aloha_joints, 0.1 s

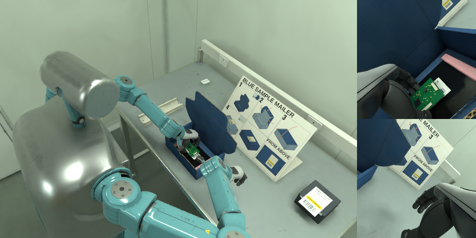R joints 87 63 -97 125 40 -72 83, 473 -268 130, 0 0 -100, 99 -17 0, 49, tips 15 15 124, 21 78 126, 4 79 125. L joints 73 18 -97 95 28 -75 90, 506 29 27, 0 0 -100, -100 0 0, 46, tips 15 -15 124, 21 -76 125, 4 -76 125. Torso joints 314. Base. Camera -18 -615 1093, 40 56 -72, 82 -58 0
[1.268, 0.313, -1.686, 1.653, 0.481, -1.317, 1.563, 0.48, 0.015, -0.015, 0.124, 0.021, -0.076, 0.125, 0.004, -0.076, 0.125, 1.513, 1.103, -1.691, 2.186, 0.693, -1.250, 1.440, 0.51, 0.015, 0.015, 0.124, 0.021, 0.078, 0.126, 0.004, 0.079, 0.125, 0.314, 0.000, 0.000, 0.000]

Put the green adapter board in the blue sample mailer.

[1.266, 0.313, -1.687, 1.652, 0.479, -1.315, 1.564, 0.32, 0.016, -0.021, 0.124, 0.021, -0.073, 0.125, 0.004, -0.073, 0.125, 1.513, 1.103, -1.691, 2.185, 0.693, -1.250, 1.440, 0.51, 0.015, 0.015, 0.125, 0.021, 0.079, 0.126, 0.004, 0.079, 0.125, 0.314, 0.000, 0.000, 0.000]
